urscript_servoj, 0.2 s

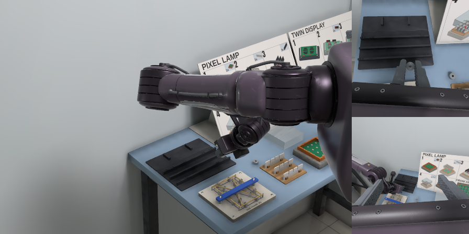R joints 51 54 -28 140 -58 -11 -78, 429 -10 463, 49 79 -37, 85 -53 -2, 110. L joints 70 56 -105 111 -48 -60 -22, 495 278 86, 57 30 -76, 46 -89 0, 17. Torso joints 811. Base. Camera -803 468 991, 86 -3 -51, -4 -100 0
servoj([0.8959, 0.9418, -0.4954, 2.4455, -1.0151, -0.1846, -1.3644]) # right
rq_move(0) # right
servoj([1.2196, 0.9773, -1.8307, 1.9302, -0.8410, -1.0520, -0.3819]) # left
rq_move(216) # left
set_torso([0.811])
set_base([0.000, 0.000, 0.0000])

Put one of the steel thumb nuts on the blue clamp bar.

servoj([1.0959, 0.8719, -1.7116, 1.9880, -1.1097, -1.1801, -0.1473]) # left
rq_move(255) # left
